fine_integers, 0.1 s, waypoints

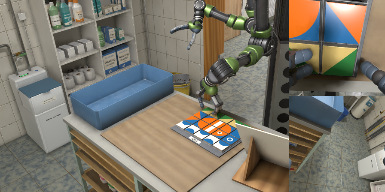R 445 -162 196, 73 46 -50, 68 -45 58, 126, tips 0 -75 146, 12 74 147, -12 74 147. L 288 385 35, 1 -1 -100, 73 -68 1, 64, tips 0 41 139, 12 -40 141, -12 -40 141. Base. Camera 306 1659 815, 19 -86 -48, -98 -16 -10
44509,-16244,19567,21191,16008,15211,12610,0,-7489,14557,1151,7376,14669,-1152,7375,14669,28750,38499,3495,28679,12556,68,6407,0,4072,13943,1151,-4044,14104,-1152,-4045,14108,0,0,0

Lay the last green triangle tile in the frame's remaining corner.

44540,-16199,19555,21184,16010,15207,12610,0,-7483,14560,1152,7361,14675,-1152,7361,14675,31865,42368,7559,29439,12872,-449,8126,0,5005,14476,1152,-4875,14677,-1152,-4876,14682,-5,7,-12
